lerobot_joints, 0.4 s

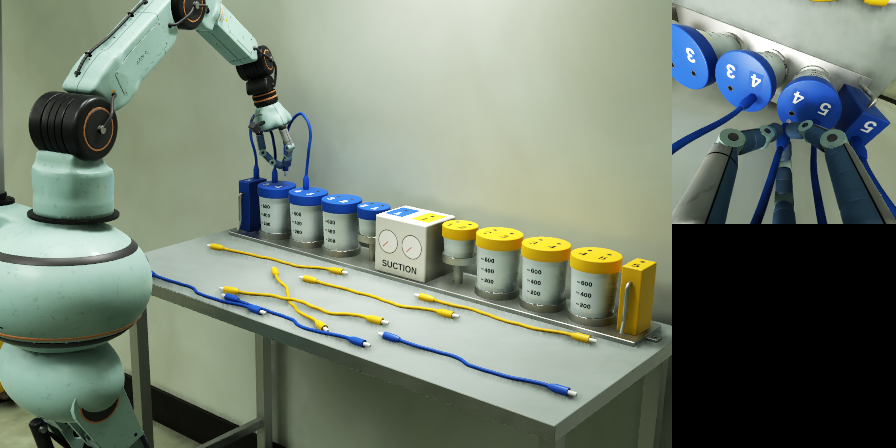R joints -15 46 71 -19 52 -53, 647 107 199, 19 -20 -96, 22 96 -15, 8, tips 0 -10 145, 9 5 145, -13 7 146. Torso joints 315. Base. Camera -973 -1488 676, 72 64 -27, 66 -75 0
{"j1.pos": -14.6, "j2.pos": 46.4, "j3.pos": 70.8, "j4.pos": -19.1, "j5.pos": 51.8, "j6.pos": -52.9, "grip.pos": 6, "thumb_x.pos": 0.0, "thumb_y.pos": -10.1, "thumb_z.pos": 144.8, "index_x.pos": 9.4, "index_y.pos": 5.5, "index_z.pos": 145.4, "middle_x.pos": -12.7, "middle_y.pos": 7.5, "middle_z.pos": 145.7, "t1.pos": 315.0, "forward.pos": 0.0, "left.pos": 0.0, "turn_left.pos": 0.0}

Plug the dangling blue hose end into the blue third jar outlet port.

{"j1.pos": -14.2, "j2.pos": 46.1, "j3.pos": 71.9, "j4.pos": -18.4, "j5.pos": 50.6, "j6.pos": -53.3, "grip.pos": 17, "thumb_x.pos": 0.0, "thumb_y.pos": 13.1, "thumb_z.pos": 129.7, "index_x.pos": -21.7, "index_y.pos": -10.6, "index_z.pos": 119.3, "middle_x.pos": 19.5, "middle_y.pos": -13.4, "middle_z.pos": 116.6, "t1.pos": 315.0, "forward.pos": -0.1, "left.pos": 0.0, "turn_left.pos": 0.0}
